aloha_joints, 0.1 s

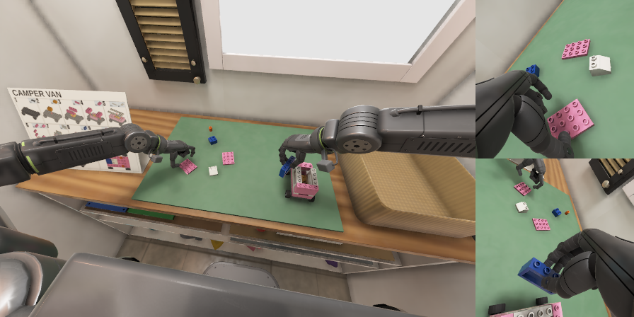R joints 124 49 -128 128 83 -35 28, 433 -95 163, 0 -1 -100, 60 80 -1, 10, tips 13 27 104, 21 49 106, 5 51 105, -8 35 47, -18 35 43. L joints 87 75 -108 112 88 -33 3, 471 269 48, -7 -12 -99, -83 55 0, 34, tips 13 -7 93, 13 -71 94, 5 -37 62, -8 -34 56, -18 -33 50. Torso joints 674. Base. Head 8 51. Camera 128 12 538, 62 9 -78, 15 -99 0
[1.525, 1.312, -1.890, 1.950, 1.531, -0.581, 0.053, 0.43, 0.013, -0.007, 0.093, 0.013, -0.071, 0.094, 0.005, -0.037, 0.062, -0.008, -0.034, 0.056, -0.018, -0.033, 0.050, 2.161, 0.853, -2.229, 2.236, 1.452, -0.602, 0.491, 0.13, 0.013, 0.027, 0.104, 0.021, 0.049, 0.106, 0.005, 0.051, 0.105, -0.008, 0.035, 0.047, -0.018, 0.035, 0.043, 0.674, 0.000, 0.000, 0.000, 0.148, 0.895]

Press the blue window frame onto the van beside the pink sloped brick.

[1.525, 1.311, -1.890, 1.950, 1.531, -0.580, 0.054, 0.43, 0.013, -0.007, 0.092, 0.013, -0.071, 0.094, 0.005, -0.037, 0.062, -0.008, -0.034, 0.055, -0.018, -0.033, 0.049, 2.126, 0.916, -2.151, 2.271, 1.206, -0.818, 0.949, 0.00, 0.016, 0.045, 0.098, 0.018, 0.037, 0.101, 0.005, 0.043, 0.101, -0.009, 0.034, 0.048, -0.018, 0.035, 0.043, 0.675, 0.000, 0.000, 0.000, 0.146, 0.895]
